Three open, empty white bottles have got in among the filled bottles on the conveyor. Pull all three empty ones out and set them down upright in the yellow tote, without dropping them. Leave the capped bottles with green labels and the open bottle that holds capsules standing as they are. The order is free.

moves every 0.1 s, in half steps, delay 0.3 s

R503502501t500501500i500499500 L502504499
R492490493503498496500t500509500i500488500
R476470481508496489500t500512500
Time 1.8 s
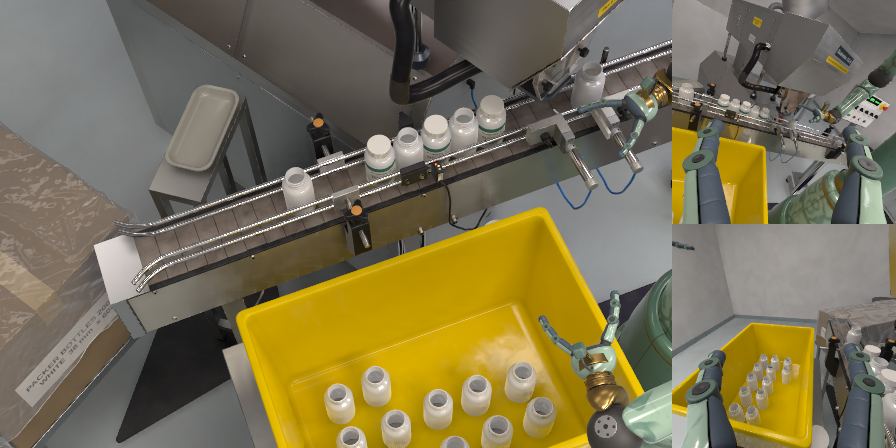C561 R582841478416507447446495584083t500451596i500549597e638782517 L558810388487507599591460515083t500550596i500451597e613775365

R465454467514496481500t500511500i500490500 L500502500
R461444451519494476500t500508499i500490499
R464440440520492475500t500506500i500489500
R468442433519490473500t500505500i500489500
R477450437516490475500t500506500i500488500
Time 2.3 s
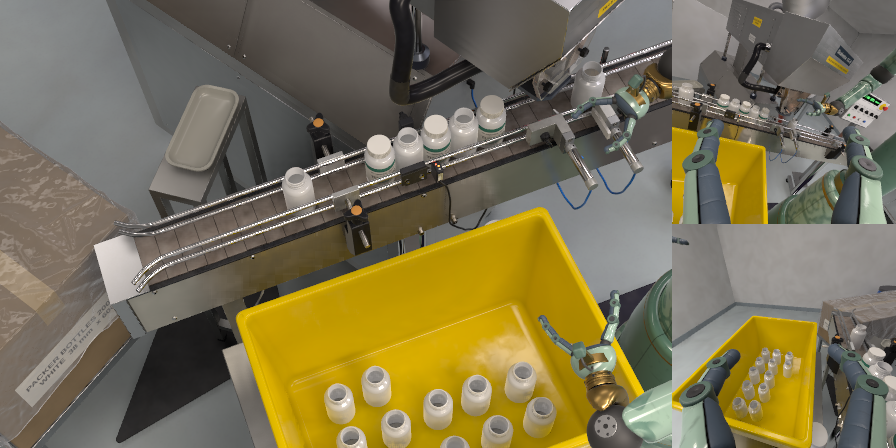C561 R575832471419523446443494582061t500464597i500536597e641776523 L558810388487507599591460515083t500550596i500451597e614775365

R485462449514492481500t500506500i500488500
R491478468509496488500t500507500i500488500
Rt500507500i500494500
Rt500509500i500494500
R502504503500500500500t500512500i500496500
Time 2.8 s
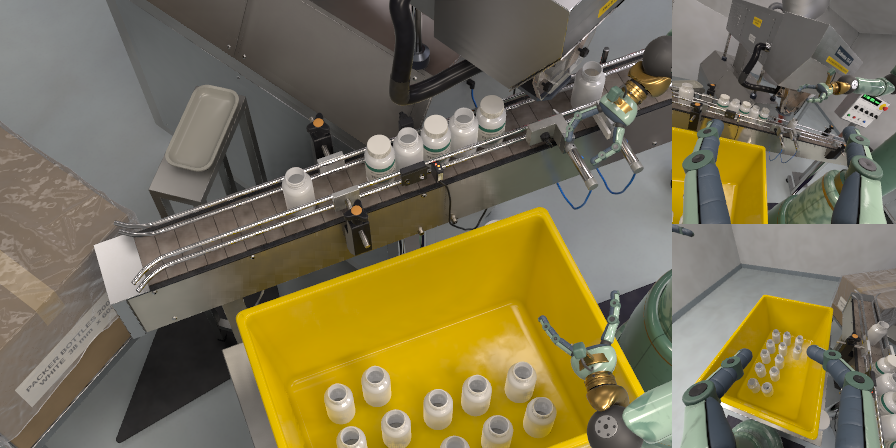C561 R568819456430546445436494577034t500473597i500518597e651782509 L558810388487507599591460515083t500550596i500451597e614775365

Rt500504499i500493498
Rt500512495i500479490
Rt500505499i500493498
Rt500513496i500485493
R504504500t500498503i500511505
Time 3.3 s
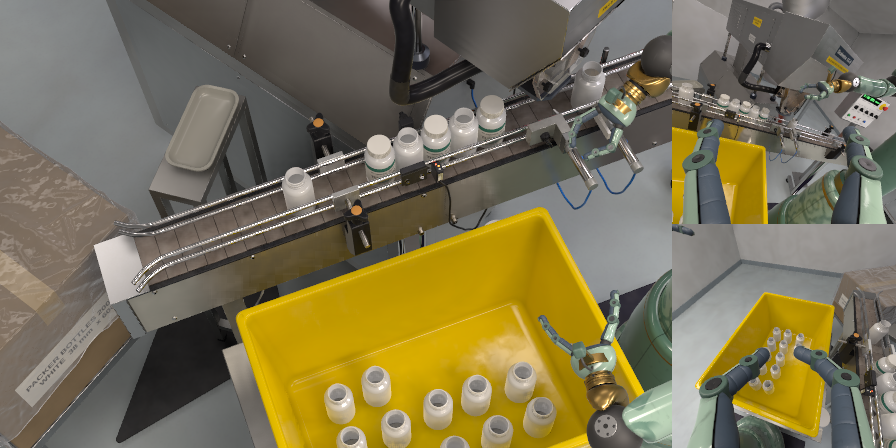C561 R568819457430546445436495577011t500485595i500507595e652782508 L558810388487507599591460515083t500550596i500451597e614775365

Rt500497502i500511504
hold
hold
hold
hold
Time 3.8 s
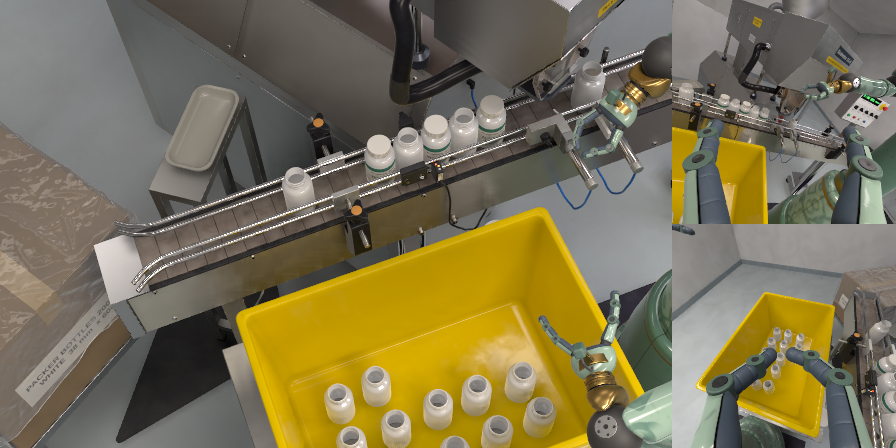C561 R568820456430546445436495577010t500489596i500509596e652782508 L558810388487507599591460515083t500550596i500451597e614775365

R501504502
R501508502 Le507504492
R503512501 Le511510487
R503514501e503512498 Le515514485
R503516501e503514498 Le516516484
R503520501e503518498 Le518518483
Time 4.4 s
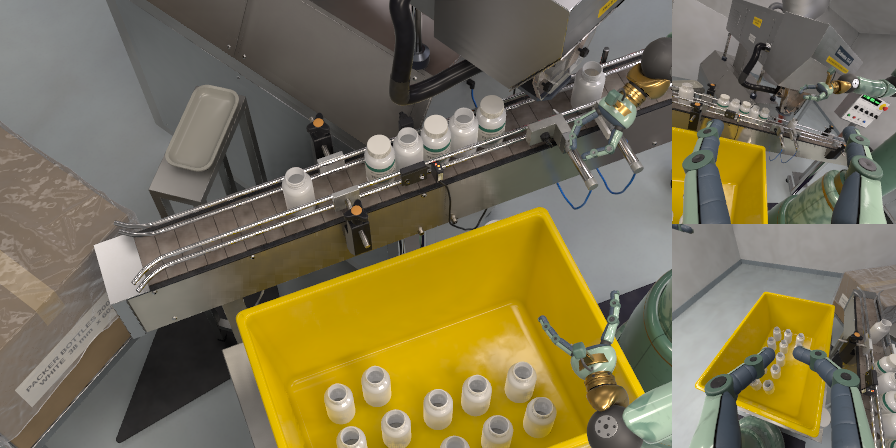C561 R568821456430546445436495577012t500488596i500512597e651783508 L558810388487507599591460515083t500550596i500451597e615776364

R503522501e503520498 Le517520481
R503526501e503524498 L500500500e517522481
R501528502e503526496 Le517524481
R501530502e503530496 Le517524481
R503534501e503532498 Le516526480
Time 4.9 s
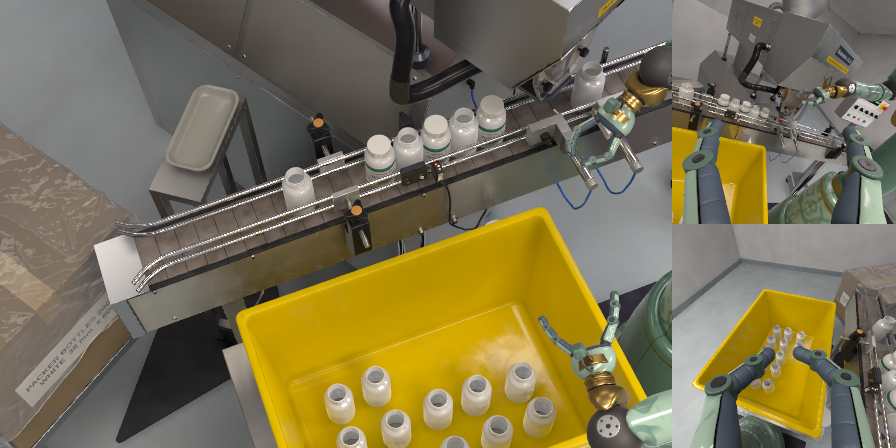C561 R568826456430546445436495577012t500488596i500512597e652788508 L558810388487507599591460515083t500550596i500451597e619782361

R503536501e503534498 Le514528481
R504538503e504536495 Le514528481
R501540502e504538495 Le513528482
R501542502e503540496 Le511528483
R503542501e502540499 Le509528483
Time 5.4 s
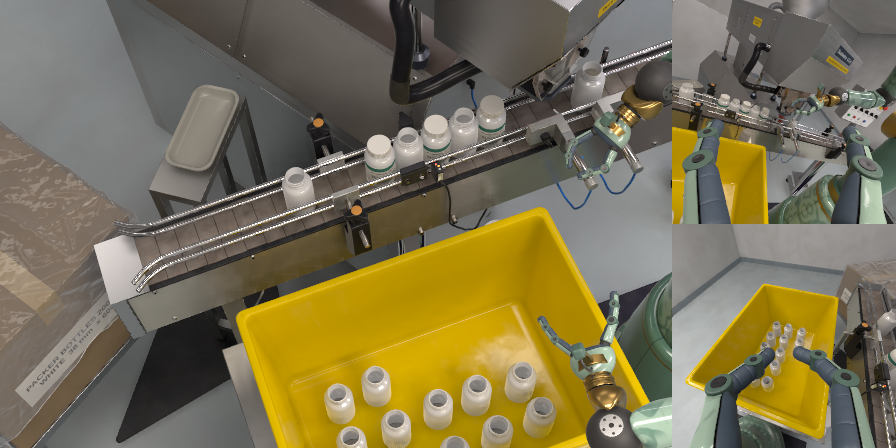C561 R568835456430546445436495577012t500488596i500512597e652798508 L558810388487507599591460515083t500550596i500451597e623790356

R503544501e502540499 Le509528483
R501546502e501540497 Le507528484
R501546502e501540497 Le506526485
R503546501e502540499 Le504526486
R504548503e502540499 Le502526487
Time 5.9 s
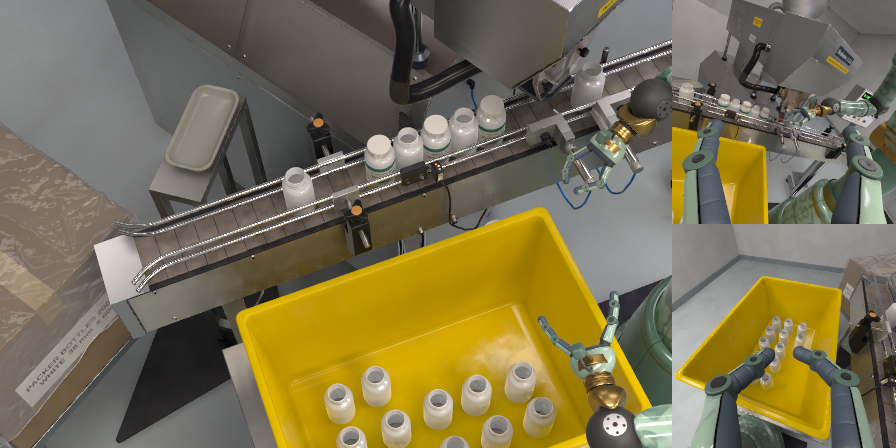C561 R568847456430546445436495577012t500488596i500512597e652809508 L558810388487507599591460515083t500550596i500451597e626798352

R502546503e502540499 L500500500e502526487
R501544502e503540496 Le499526487
R501542502e503540496 Le500526488
R503542501e503540498 Le500524488
R503542501e503540498 Le498524488
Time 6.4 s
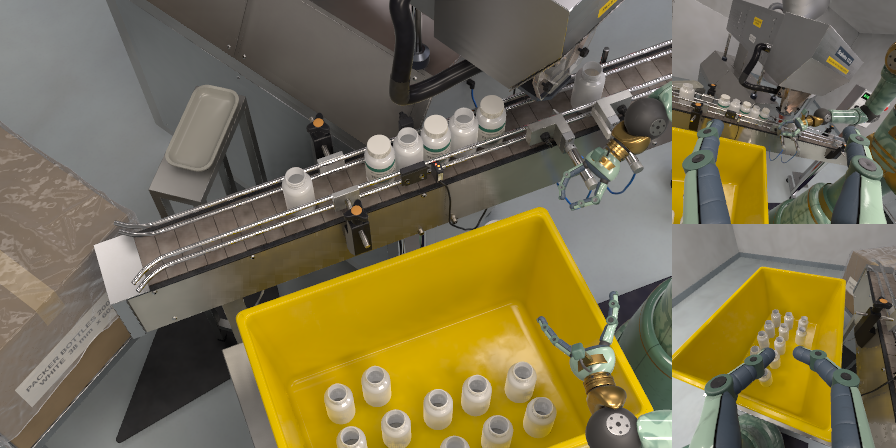C561 R568859456430546445436494577012t500488596i500512597e651820508 L558810387487507599591460515083t500550596i500451597e627806349

R501542502e503540498 Le499526489
R501542502e503540496 Le497526490
R501542502e504540495 Le497524490
R504542503e505540497 Le495524491
R504540503e505540497 L503502501e494524490
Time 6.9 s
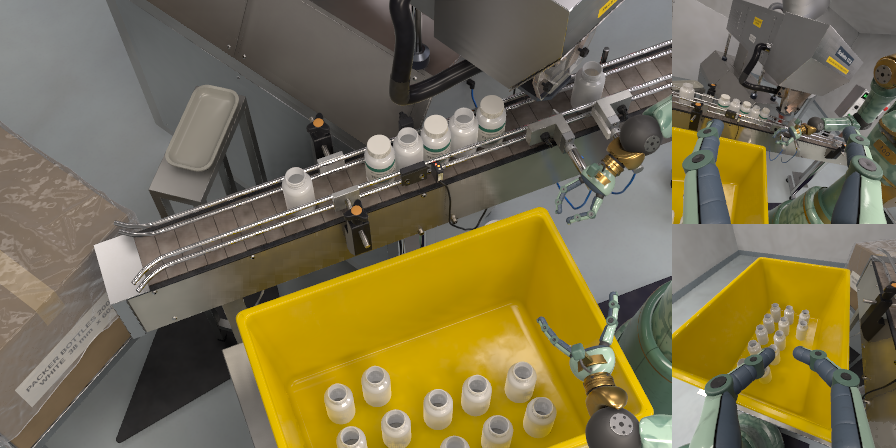C561 R568870456430546445436495577012t500488596i500512597e651832508 L558810387487507599591460515083t500550596i500451597e626814346

R501536502e505540497 Le494524490
R501534502e504538495 Le493522492
R501532502e504532495 Le493518495
R501530502e503528496 Le493514495
R501528502e502524499 Le493512495
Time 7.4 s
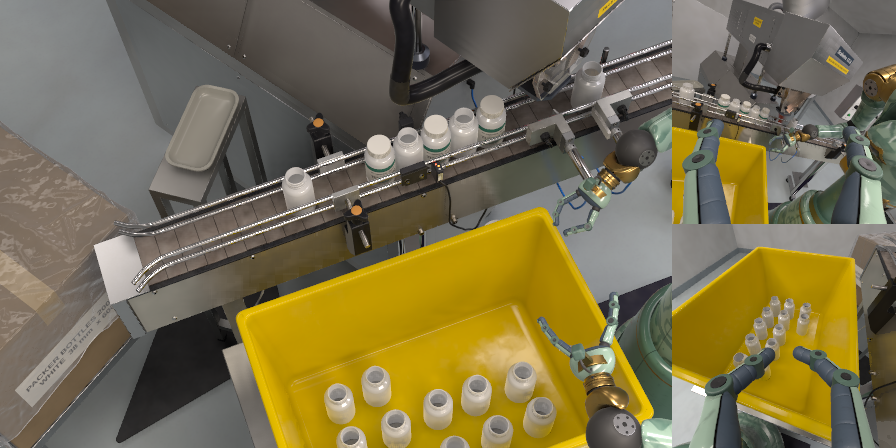C561 R568880456430546445436495577012t500488596i500512597e652843507 L558810387487507599591460515083t500550596i500451597e625822344

R503524501e503522498 Le494510497
R503520501e503518496 Le494508497
R501518502e503514496 Le495506498
R501516502e501512497 L501504502e495504498
R501512502e502510499 Le495504498
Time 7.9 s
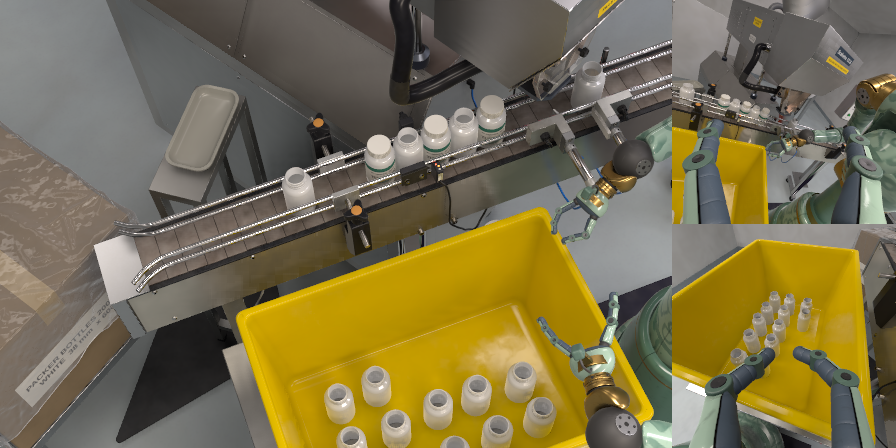C561 R569887456430546445436495577012t500488596i500512597e652849507 L558810387487507599591460515083t500550596i500451597e624826343

R501508502e503506498
hold
hold
hold
hold
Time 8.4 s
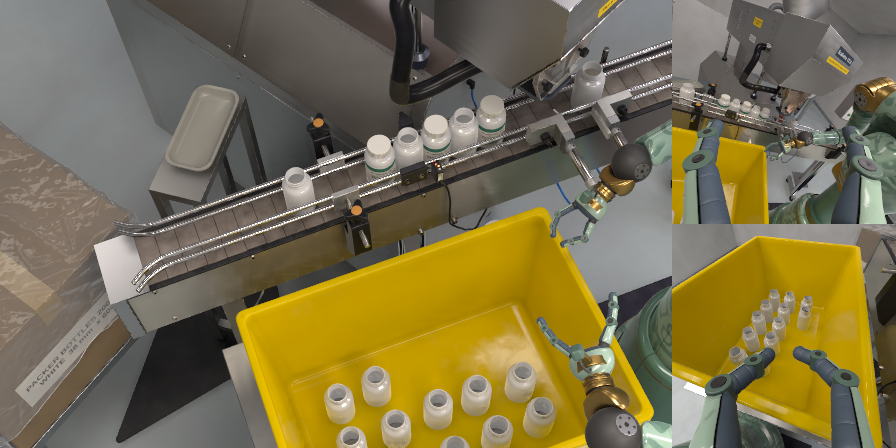C561 R568889456430546445436495577012t500488596i500512597e652851507 L558810387487507599591460515083t500550596i500451597e624827343

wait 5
R501504502503498501500
R493508504512494505500
R476516511531488510500
R454524521554480515500e471528477
R434528534576474517500e455536468
R417526556594472516500e438540463
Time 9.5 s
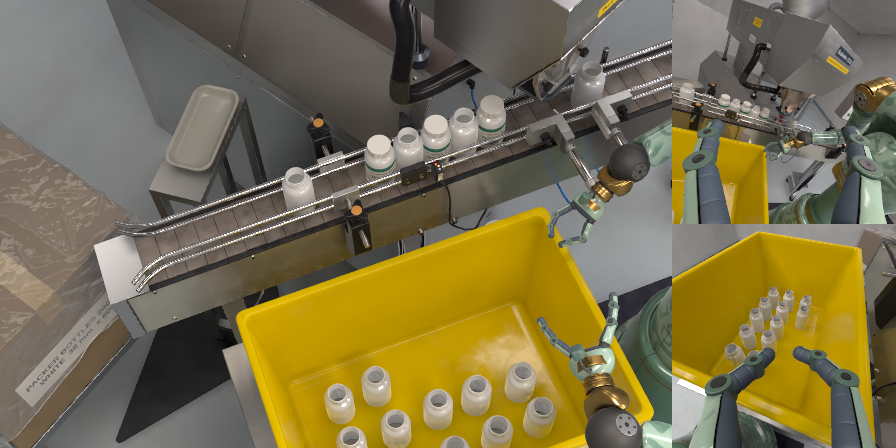C561 R566890457431550448433483572012t500488596i500512597e650853506 L558810387487507599591460515083t500550596i500451597e624827343

R404518579607476511500e425540459
R402502600616482499500e413536455 L504502503
R409480617616492486500e404528451
R428460622608502472500e398518449
R455444617593512457500e398508449
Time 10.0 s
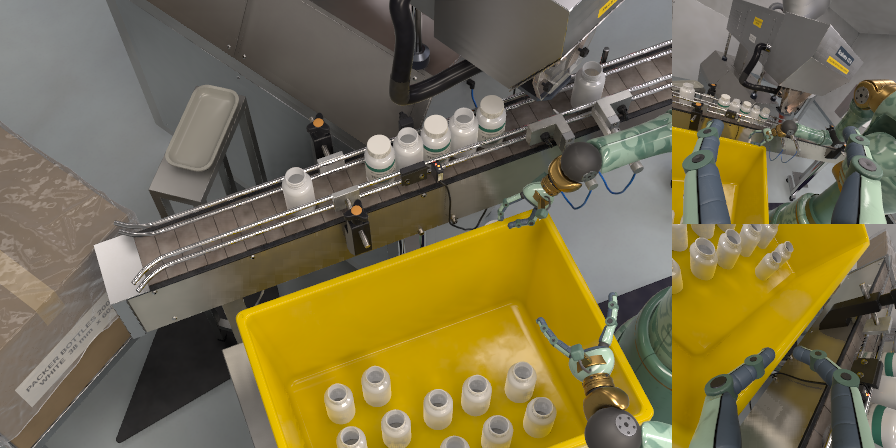C561 R542895476433574491426434512012t500488596i500512597e632863496 L558810387487507599591460515083t500550596i500451597e624827343

R480434600575522449500e402498452
R502434577555526447500e411490456
R516440553536526450500e425486464
R522450531521522459500e441486471
R519464517509518472500e456486479
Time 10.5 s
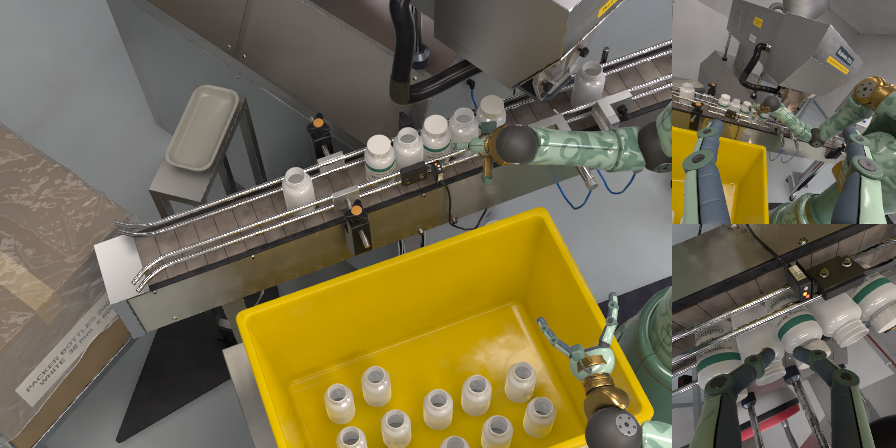C561 R531880505469575559405475481012t500488596i500512597e606865483 L558810387487507599591460515083t500550596i500451597e624827342

R512482509505510484500e473490488
hold
hold
R502504503
R502516512
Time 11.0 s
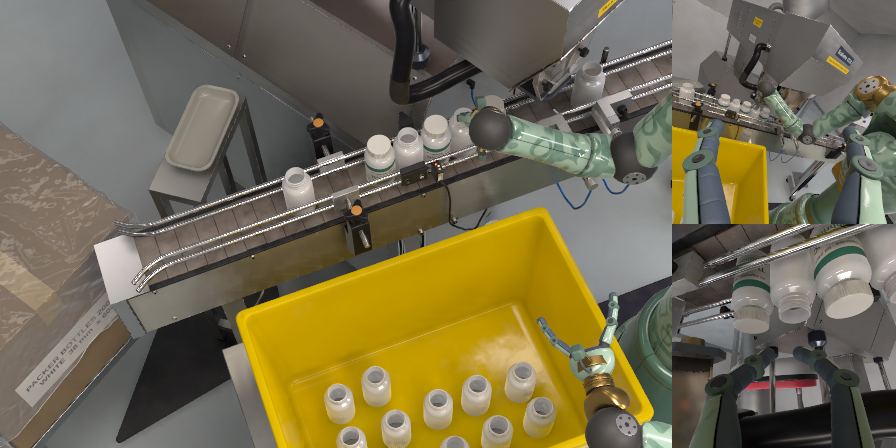C561 R535871510495572569400500492012t500488596i500512597e597862478 L558810387487507599591460515083t500550596i500451597e624827342

R501530522
R501538527
R501540527
R501540522500502500500
R502538520
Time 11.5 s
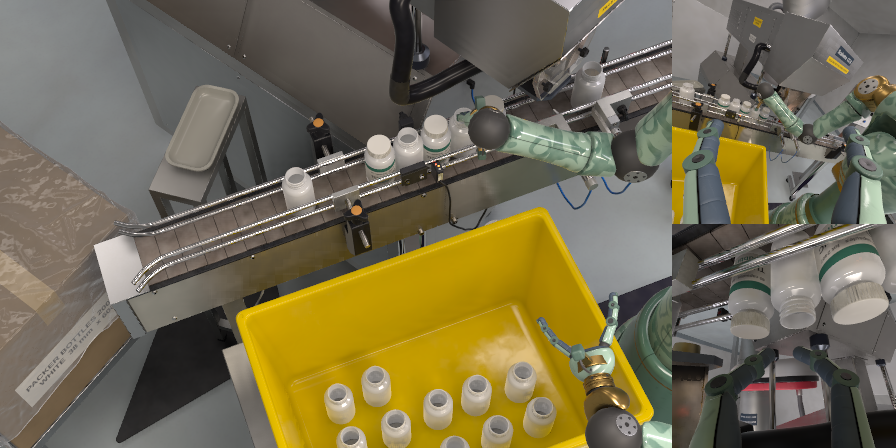C561 R535876514495572569400500492012t500488596i500512597e599863479 L558810387487507599591460515083t500550596i500451597e624827342

R502532512
R502522508
R502512503
hold
hold
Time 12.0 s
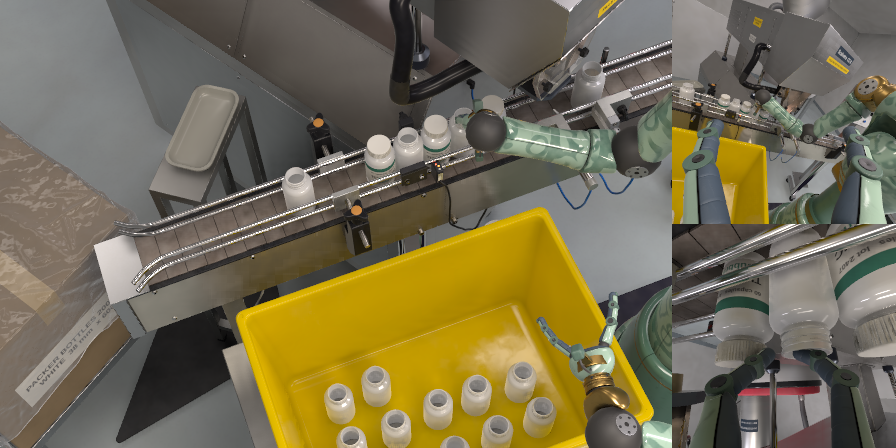C561 R535885518495572569400500493012t500488596i500512597e600863481 L558810387487507599591460515083t500550596i500451597e624827342

hold
R501502502
Rt500505500i500496500
hold
Ri500495500
Rt500505500i500495500
Ri500495500
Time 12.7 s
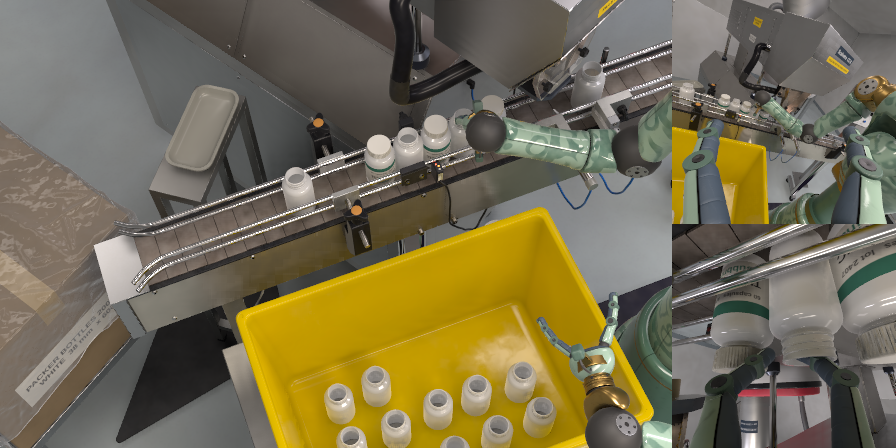C561 R535885518495572569400500493009t500490596i500510597e600863481 L558810387487507599591460515083t500550596i500451597e624827342

Rt500505500i500495500
Rt500502499i500496498
Rt500506496i500490494
R503498501t500508495i500487492
R502474499501500502500i500488494
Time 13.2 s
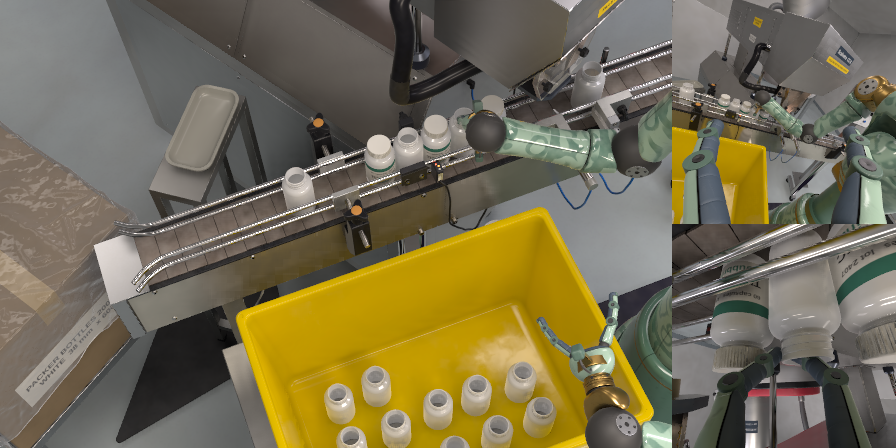C561 R535885518495572569400500493000t500495597i500506598e600863481 L558810387487507599591460515083t500550596i500451597e624827342

R503446494506500503500t500508496
R507426484517498506500
R509420475524496507500i500488494
R503428464523492503500e492498477
R497444463519488496500e487496459
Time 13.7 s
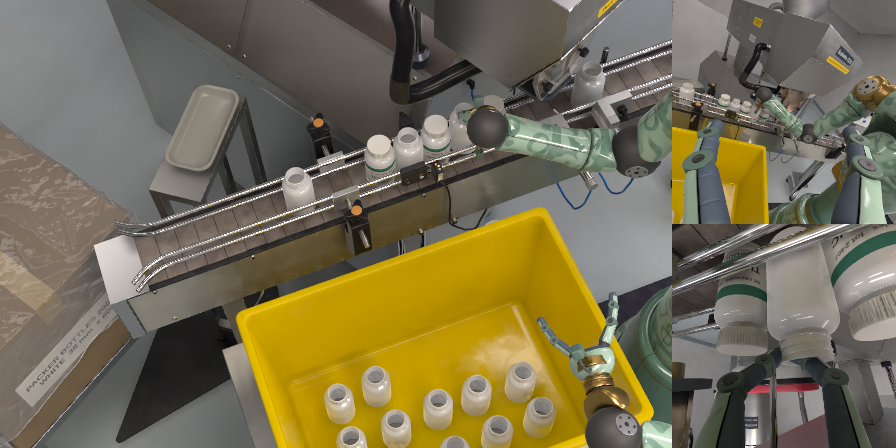C561 R536877517494569572400499493000t500496596i500505596e600863481 L558810388487507599591460515083t500550596i500451597e624827342

R498470476e488496470
R501492493503496498500
R501500502
hold
hold
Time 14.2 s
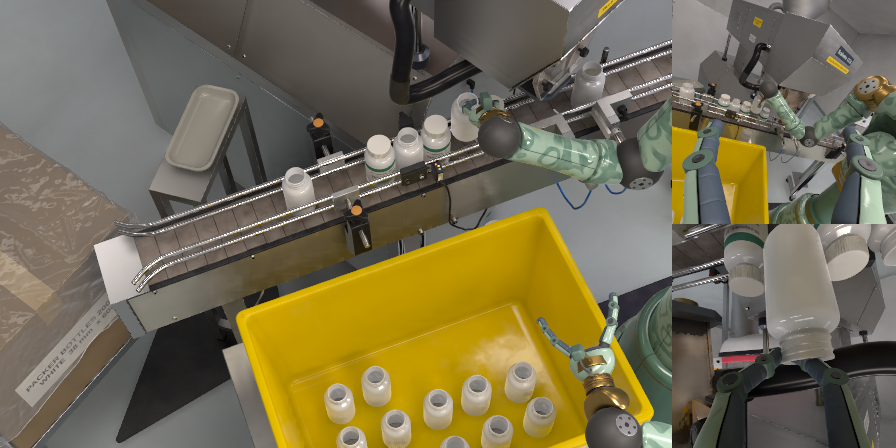C561 R536862509488557581401500486000t500496596i500505596e599863475 L558810387487507599591460515083t500550596i500451597e624827342

hold
R501502502
R499502503
hold
hold
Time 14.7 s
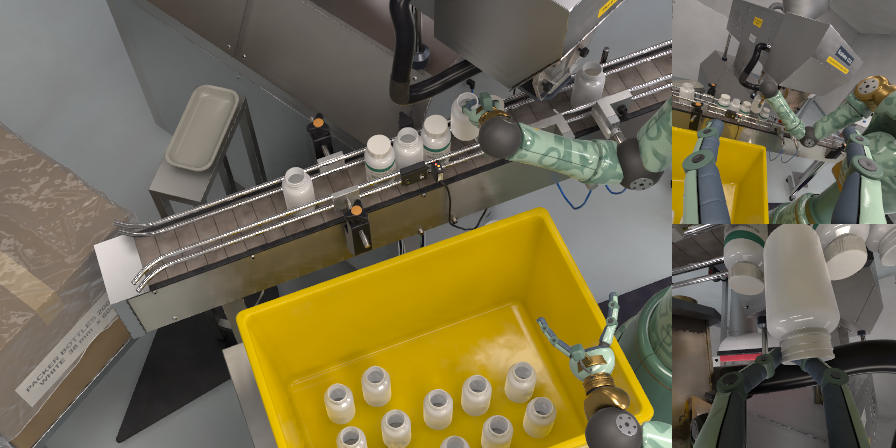C561 R536862509487557581401500485000t500496596i500505596e599863475 L558810387487507599591460515083t500550596i500451597e624827342

hold
hold
R493502492500496500500
R481504478498490501500
R469504460497484499500e479492496
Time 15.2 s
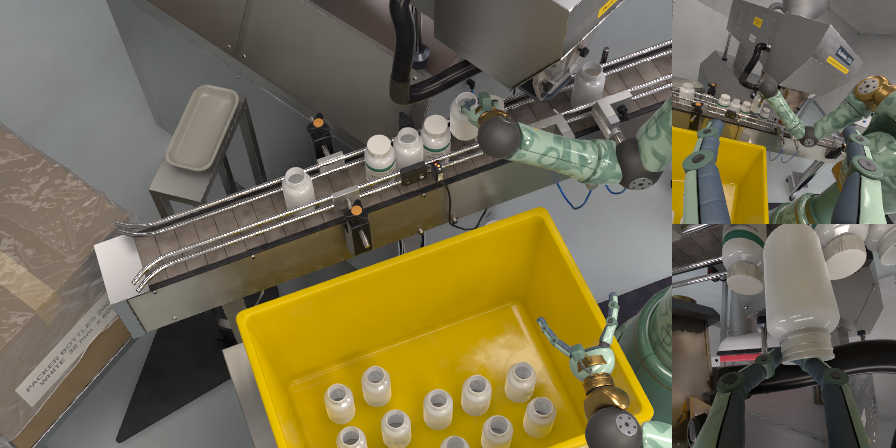C561 R535862509487557581401500485000t500496596i500505596e599863475 L558810387487507599591460515083t500550596i500451597e624827342

R458504441497476499500e474490498
R448504424497470499500e469488494
R443504406497466499500e464484488
R444506387497460499500e461480483
R448508369497456499500e462478480
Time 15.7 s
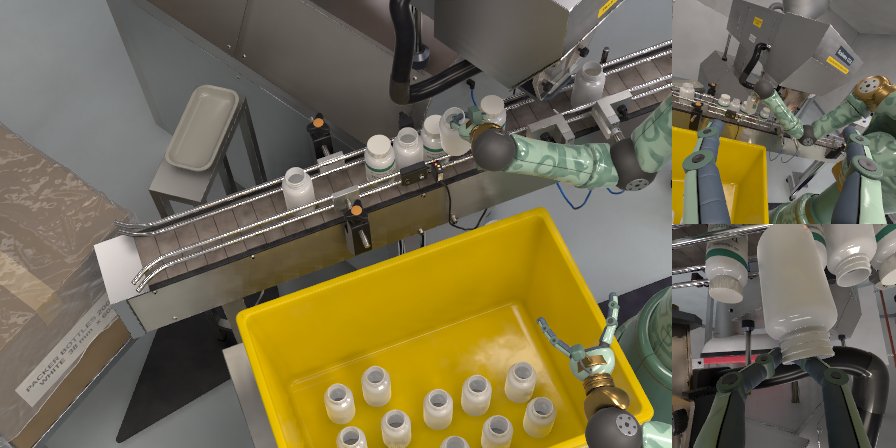C561 R527862498476558577405500470000t500496596i500505596e595861474 L558810387487507599591460515083t500550596i500451597e624827342

R456510355495454498500e459474475
R469516346496452497500e459472472
R485524341496450497500e463470470
R502532343495450496500e467470470
R520542351495454496500e471472468
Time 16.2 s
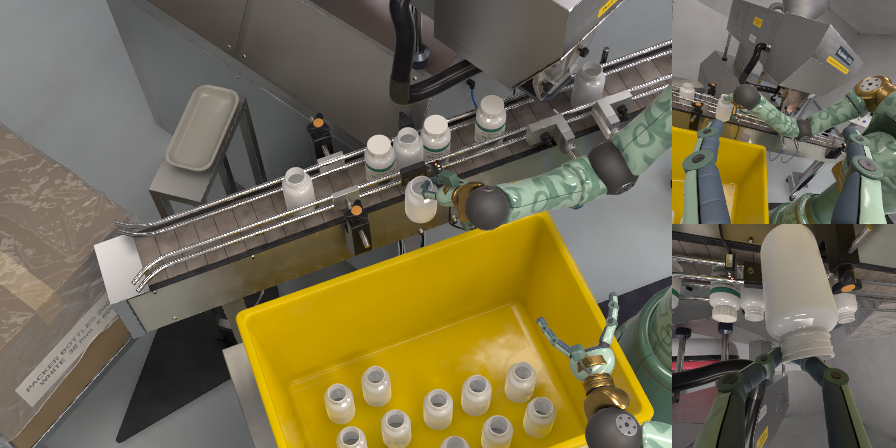C561 R512864462448561560424500435000t500496596i500505596e585856468 L558810387487507599591460515083t500550596i500451597e624827342

R534554367497458495500e476476470
R542566390497462495500e482478476
R547576416497468495500e486480483
R548582446497474495500e489484488
R543586474497480495500e488488495
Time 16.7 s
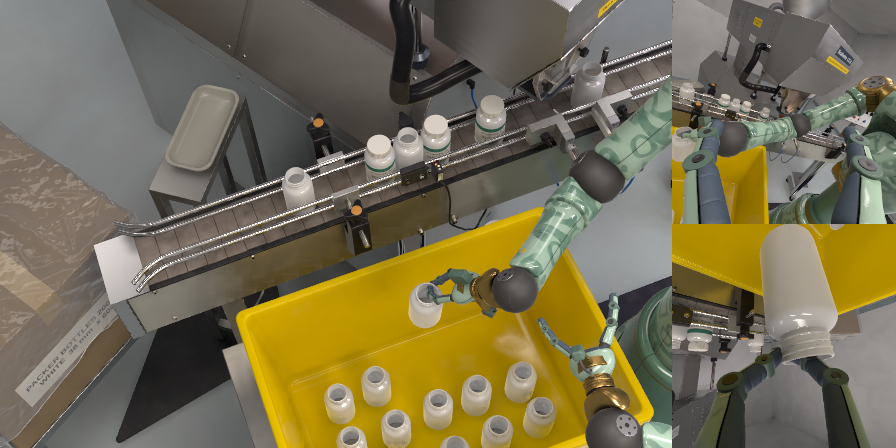C561 R515875421431565531459500409000t500496596i500505596e579849461 L558810387487507599591460515083t500550596i500451597e624828342

R534586499497488495500e487488501
R523580524500494496500e485488506
R512570542500498496500e483488511
R501562555497504495500e482488517
R490550560498506497500e480486518
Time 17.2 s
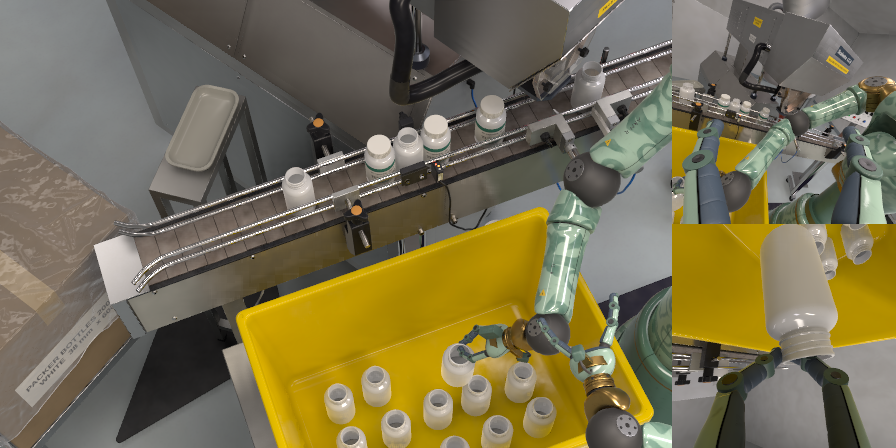C561 R526898411429569517477500403000t500496596i500505596e576846460 L558810387487507599591460515083t500550596i500451597e624827342

R486538561500508496500e480484518
R482526558500508496500e480484518
R483518551499508498500e482484517
R487512539499506498500e486486512
R490506524499504498500e488490507
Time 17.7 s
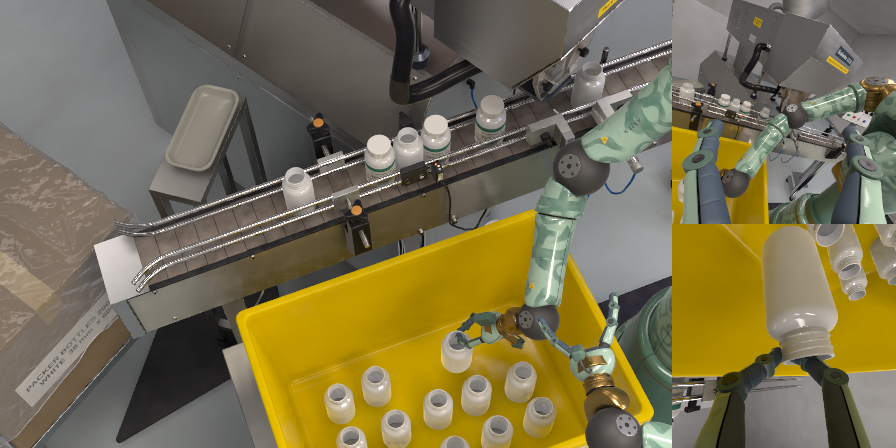C561 R524912426433572520472500404000t500496596i500505596e571843465 L558810387487507599591460515083t500550596i500451597e624827342

R496504514e493494504
Re497496502
hold
hold
hold
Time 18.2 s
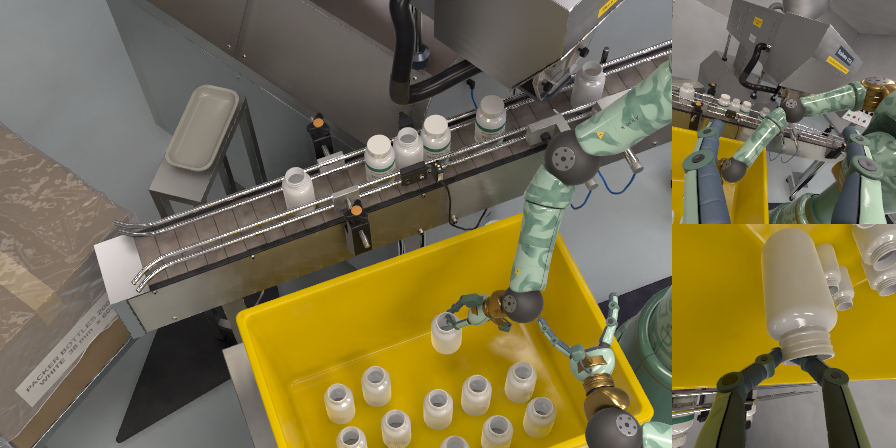C561 R521914434435572522468500405000t500496596i500505596e570842466 L558810387487507599591460515083t500550596i500451597e624827342

L502500503
hold
R501500502e490500506 Le493502499
Re483502511 Le490506499
Re484504513 Le489508497
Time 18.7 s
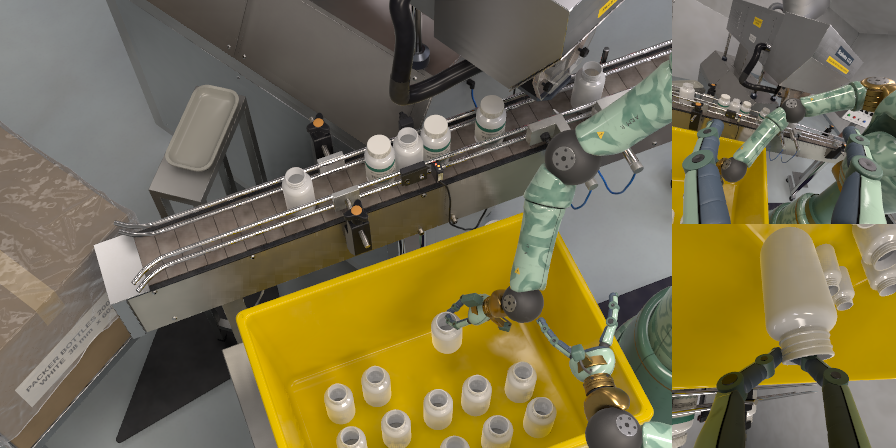C561 R521914433435572522468500405000t500496596i500505596e570842466 L558810387487507599591460515083t500550596i500451597e624827342

Re485506515 Le489508497
Re484508516 Le487510498
Re482508517 Le487512498
R501500502e482510517 L501498502e485514497
Re480512518 Le485516497
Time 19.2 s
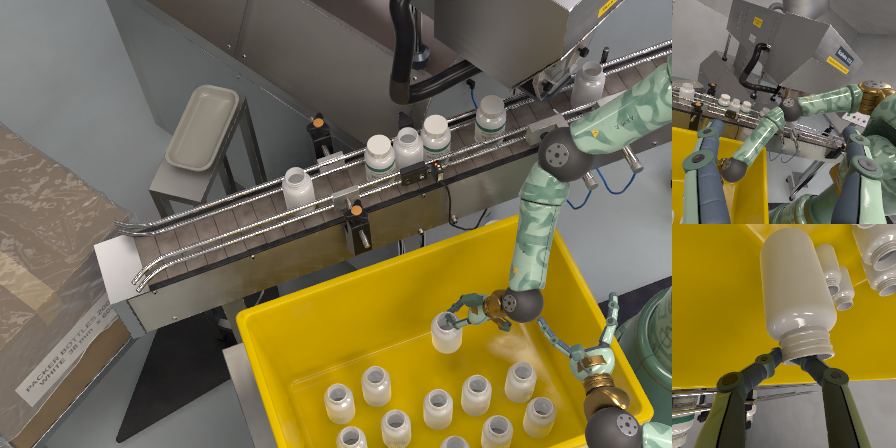C561 R521914433435572522468500405000t500496596i500505596e566844470 L558810387487507599591460515083t500550596i500451597e623831342

Re480514518 Le485518497
Re482516517 L504500503e483518498
Re484516516 Le483518498
Re484516513 Le481516499
Re484516513 Le481516499
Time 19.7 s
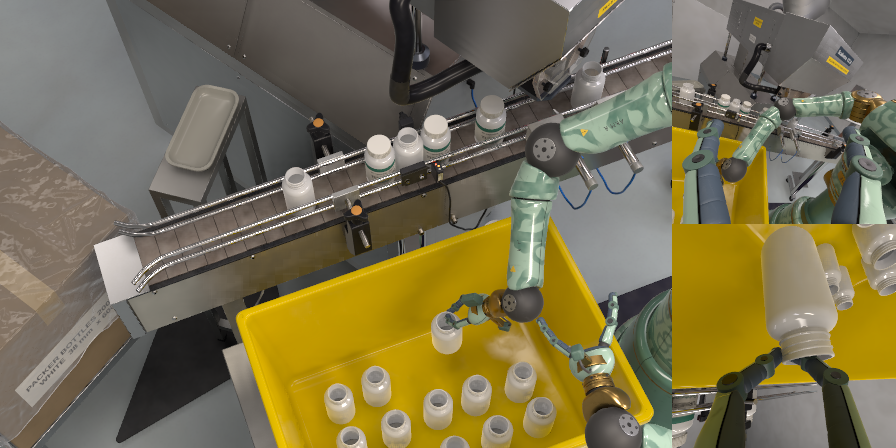C561 R521914433435572522468500405000t500496596i500505596e562849475 L558810387487507599591460515083t500550596i500451597e620836341

Re484516513 Le481516499
Re486518512 Le479516500
Re488518511 Le480516502
Re488516511 Le480514502
Re489516509 Le480512502
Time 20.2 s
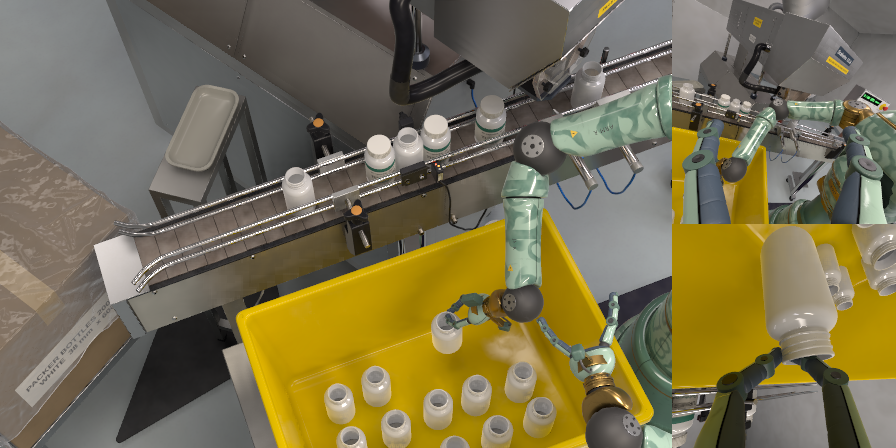C561 R521914433435572522468500405000t500496596i500505596e558854479 L558810387487507599591460515083t500550596i500451597e617842340

Re489516509 Le480512502
Re489518509 Le481512504
Re490518508 Le481512504
R501502502e490516506 Le481510504
Re490518506 Le481510504
